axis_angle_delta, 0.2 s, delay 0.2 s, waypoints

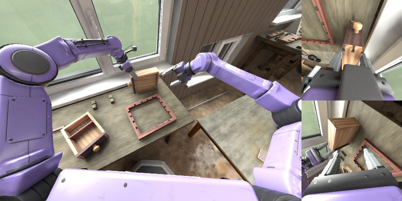R 595 -76 185, 25 66 -71, -25 -66 -71, 73. L 662 143 162, 17 -38 -91, 92 40 1, 57. Base. Head 3 53. Camera 124 4 584, 61 3 -79, 6 -100 0

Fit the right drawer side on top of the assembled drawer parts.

right position: 0.0 0.0 0.0; rotation: 0.93 0.13 0.35 0.8
left position: 0.0 0.0 -0.3; rotation: 0.14 0.99 0.03 0.8; gripper: 6.9
base: 0.0 0.0 0.0
head: 0.3 0.0
